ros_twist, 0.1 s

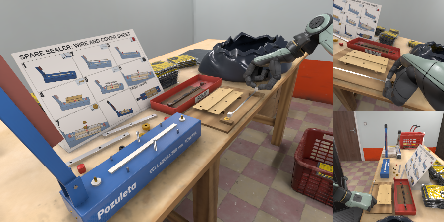R 521 301 33, -30 24 -92, 53 85 5, 0, tips 22 41 129, 25 67 131, 8 54 76, -14 52 67. Base. Camera -239 406 352, 83 28 -48, 27 -96 -9

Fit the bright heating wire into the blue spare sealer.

twist: {linear: {x: 0.023, y: 0.060, z: 0.090}, angular: {x: 0.06, y: 0.10, z: 0.00}}
gripper: {position: 0.000}
thumb: {thumb_x: 0.000, thumb_y: 0.000, thumb_z: 0.000}
index: {index_x: 0.000, index_y: 0.000, index_z: 0.000}
middle: {middle_x: 0.000, middle_y: 0.000, middle_z: 0.000}
ring: {ring_x: 0.000, ring_y: 0.000, ring_z: 0.000}
cmd_vel: {linear: {x: 0.000, y: 0.000}, angular: {z: 0.00}}
